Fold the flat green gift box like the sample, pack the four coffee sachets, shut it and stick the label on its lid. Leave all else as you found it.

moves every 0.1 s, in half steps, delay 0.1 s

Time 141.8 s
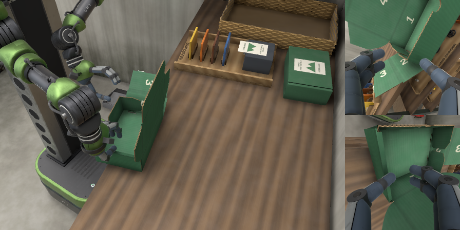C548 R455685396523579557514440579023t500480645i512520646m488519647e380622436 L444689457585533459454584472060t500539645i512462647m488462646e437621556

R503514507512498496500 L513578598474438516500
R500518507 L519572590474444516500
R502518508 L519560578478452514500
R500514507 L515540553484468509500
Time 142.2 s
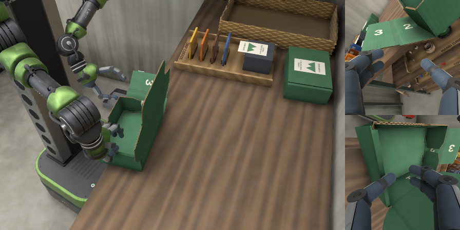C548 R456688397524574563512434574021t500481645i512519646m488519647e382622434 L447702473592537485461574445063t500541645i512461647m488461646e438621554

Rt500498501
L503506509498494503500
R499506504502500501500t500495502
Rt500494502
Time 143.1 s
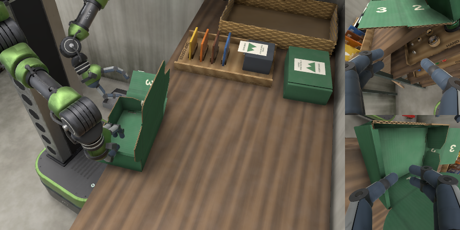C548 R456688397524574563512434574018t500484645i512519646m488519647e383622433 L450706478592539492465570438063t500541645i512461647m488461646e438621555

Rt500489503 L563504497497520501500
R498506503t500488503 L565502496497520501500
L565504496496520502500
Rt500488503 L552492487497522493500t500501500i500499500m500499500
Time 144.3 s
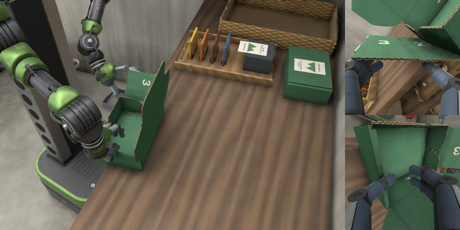C548 R456688397524574562512434574021t500481645i512519646m488519647e383622433 L463694465589515456465585460066t500542645i512459647m488459646e435620563

Rt500486503 L491484467525520474500i500499500
L491488470532518478500t500501500i500498500m500499500
L493490471535516480500
L495492472538514482500t500502500
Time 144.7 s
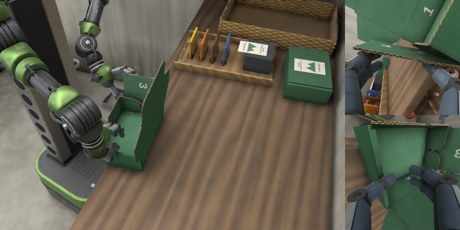C548 R456688397524574562512434574021t500481645i512519646m488519647e383622433 L462692460585509449474593474067t500543645i512458647m488458646e435620561

Rt500485504 L494494474541514482500m500499500
L494496477543516483500t500503500i500498500m500498500
L495496479542516485500t500502500
L496496481541518486500t500501500i500498500
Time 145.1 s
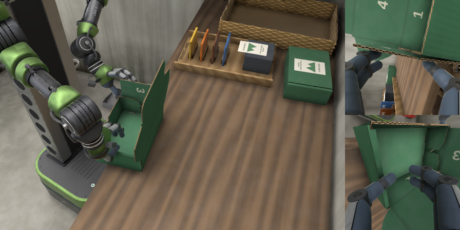C548 R456688397524574562512434574022t500480645i512519646m488519647e383622433 L460691455582513444483599498070t500544645i512457647m488457646e434621558

L496498481541518489500
L496500481540518491500m500499500
L496500481542518492500
L496500481542520495500
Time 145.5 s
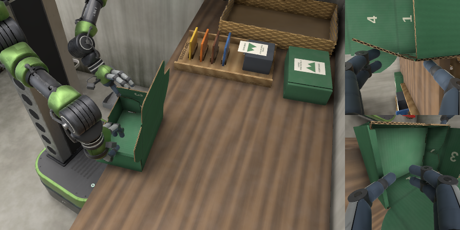C548 R456688397524575562512434574022t500480646i512519646m488519647e383622433 L460690452577521440491597523073t500545645i512454647m488456646e433621556

L498502482542520495500
L498504482543518498500
L498506484543518500500i500501500
L500506483544516503500t500499500i500502500m500501500
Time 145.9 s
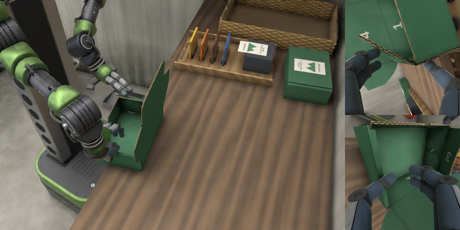C548 R456688397524575562512434574022t500480646i512519646m488519647e383622433 L459691449571534438498589546073t500545645i512454646m488456646e431622554

L501508484544516503500
Rt500485502 L501510484544516503500t500498500m500502500
L500512486545516504500t500492499i500506500m500506500
L499512487545516504500t500485498i500511499m500512499
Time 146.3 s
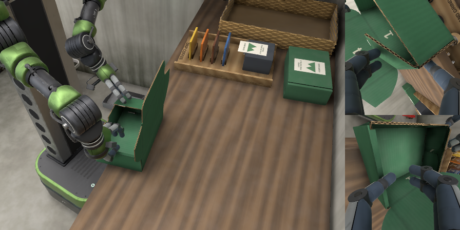C548 R456688398524574562512434574022t500480646i512519646m488519647e383622434 L459693447563552443503572569071t500544645i512455646m488457646e430623546

L500512490543514505500t500486498i500511499
L501512491540514505500t500491499i500510499
Rt500485503 L501512491537514506500t500492500i500509500m500505500
L503514492536512507500t500497500i500503500m500501500
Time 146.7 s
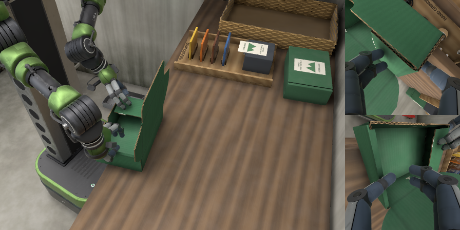C548 R456688398524574562512434574022t500480645i512519646m488519647e383622434 L459695446557567452508553584053t500535644i512463646m488468645e429623539

L504514493536512507500t500502500i500497500m500498500
L506514494535510509500t500499501i500501501m500500501
L505514496534510511500t500495500i500504500m500503500
L506516499533508512500
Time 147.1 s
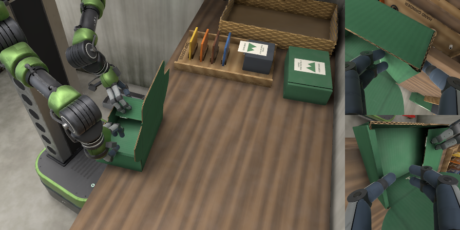C548 R456688398524574562512434574022t500480645i512519646m488519647e383622434 L459698445550578464512535593052t500535645i512463646m488468646e429623530

L507516500532508514500i500505500
L509516501532510514500t500496500i500506500m500503500
L511514502532514517500i500506500m500503500
L511512502531516519500t500496500m500503500
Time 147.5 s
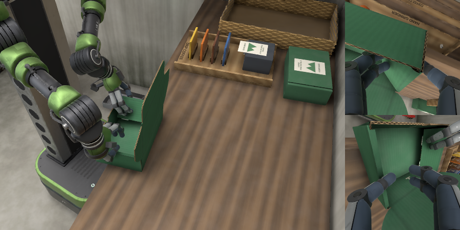C548 R456688398524574562512434574022t500480645i512519646m488519647e383622434 L460700446542588477515519597043t500530645i512467646m488472646e430622523

Rt500484503 L511512505528516519500t500496500i500505500m500503500
L509510504525514517500t500496499m500503500
L508508506522512515500i500505499m500503500
L507506504516510508500t500497499m500503500
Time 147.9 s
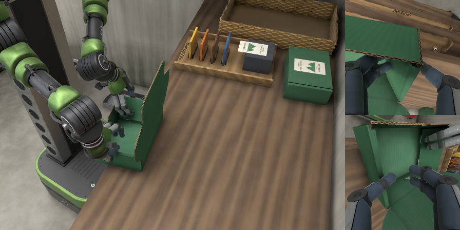C548 R456688397524574562512434574022t500480645i512519646m488519647e383622434 L462702447530595488523505597036t500526644i512471646m488475646e432621516

L504504505511506505500t500498500i500504500m500503500
L503502502t500498500
Li500504500m500503500
Lt500498500m500503500
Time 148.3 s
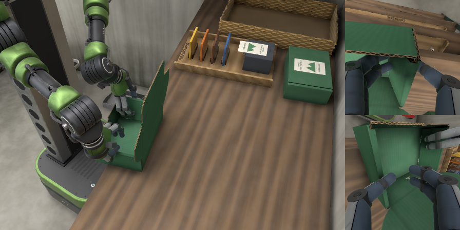C548 R456688397524574562512434574022t500480645i512519646m488519647e383622434 L462703447527596492526500597032t500523644i512472646m488477646e432620515

Li500504499m500503500
L501502503t500498500m500503500
Li500504499m500503500
Lt500498500m500504500
